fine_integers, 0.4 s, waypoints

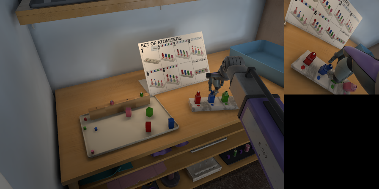R 571 -457 894, 0 0 -100, 76 -65 0, 7, tips 8 31 122, 22 67 122, 6 38 89, -9 33 81, -18 34 71. Base. Camera 170 331 1466, 63 -52 -57, -66 -75 -5
57144,-45650,89434,28469,13173,7,709,834,3070,12186,2195,6711,12250,589,3846,8906,-859,3275,8139,-1814,3356,7148,0,0,0

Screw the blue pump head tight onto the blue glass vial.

57143,-45650,89428,28470,13173,7,14,509,4240,12096,2522,5473,12159,584,3898,8910,-858,3280,8103,-1806,3317,7107,-4,-2,-1
